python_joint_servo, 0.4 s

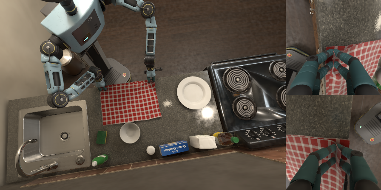R joints 75 51 -126 134 35 -80 -35, 291 -215 931, 22 -22 -95, -67 67 -31, 0, tips 19 1 129, 19 11 133, -19 12 131, -19 0 128. L joints 81 25 -118 78 -100 32 17, 559 65 929, 30 -31 -90, 64 -64 43, 0, tips 18 5 132, 19 -5 132, -19 -6 132, -19 7 133. Torso joints 862. Camera 740 -278 2153, -13 17 -98, 81 59 -1
right.servo_j([1.304, 0.893, -2.204, 2.342, 0.604, -1.400, -0.613])
right.gripper.move(0.000)
right.move_thumb(0.019, 0.001, 0.129)
right.move_index(0.019, 0.011, 0.133)
right.move_middle(-0.019, 0.012, 0.131)
right.move_ring(-0.019, 0.000, 0.128)
left.servo_j([1.407, 0.429, -2.058, 1.355, -1.752, 0.567, 0.290])
left.gripper.move(0.000)
left.move_thumb(0.018, 0.005, 0.132)
left.move_index(0.019, -0.005, 0.132)
left.move_middle(-0.019, -0.006, 0.132)
left.move_ring(-0.019, 0.007, 0.133)
torso.move(0.862)

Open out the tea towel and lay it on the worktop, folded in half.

right.servo_j([1.304, 0.889, -2.200, 2.340, 0.610, -1.398, -0.614])
right.move_thumb(0.019, 0.022, 0.116)
right.move_index(0.019, -0.028, 0.106)
right.move_middle(-0.019, -0.021, 0.109)
right.move_ring(-0.019, 0.028, 0.108)
left.servo_j([1.404, 0.427, -2.057, 1.348, -1.745, 0.572, 0.282])
left.move_thumb(0.019, -0.021, 0.116)
left.move_index(0.019, 0.032, 0.105)
left.move_middle(-0.019, 0.032, 0.104)
left.move_ring(-0.019, -0.032, 0.104)
